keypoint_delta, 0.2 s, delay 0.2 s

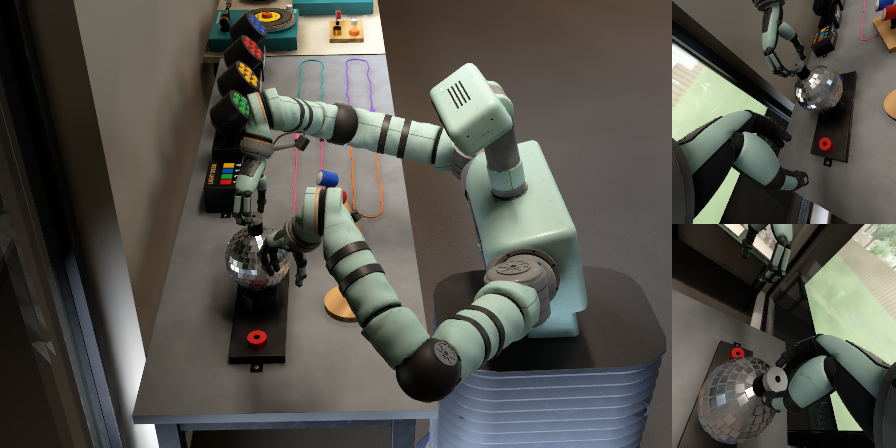R -172 906 1327, 3 100 1, -47 2 -88, 34, tips 13 16 104, 20 62 105, 5 63 105. L -100 895 1128, 0 100 0, 79 0 -61, 44, tips 13 -11 104, 20 -67 106, 5 -68 105. Base. Camera 1149, -1 57 82, 100 1 0

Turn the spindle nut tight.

R501501498451500508545498495t500500500i500500500m499501500 L500500500t500500500i500500500m500500500 B500500500
